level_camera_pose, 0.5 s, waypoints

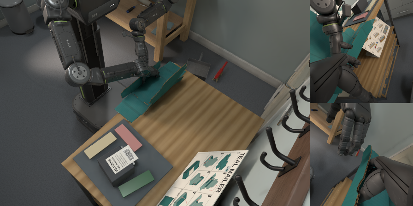R 36 1030 864, -2 100 2, 68 0 73, 75, tips 13 -5 105, 18 83 105, 4 83 105, -10 83 102, -24 83 88. L -24 1000 970, -2 100 7, -29 -7 95, 81, tips 13 11 103, 18 -89 104, 4 -90 105, -11 -90 102, -24 -88 86. Base. Camera 1868, 6 83 56, 100 -7 0
R509758466498600502568500573075t500500500i500500500m500500500r500500500l500500500 L494750492498600507471493595081t500500500i500500500m500500500r500500500l500500500 B500500500

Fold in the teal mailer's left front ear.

R511757442499600501571500571075m499500500l501500500 Lt501500500l499499499
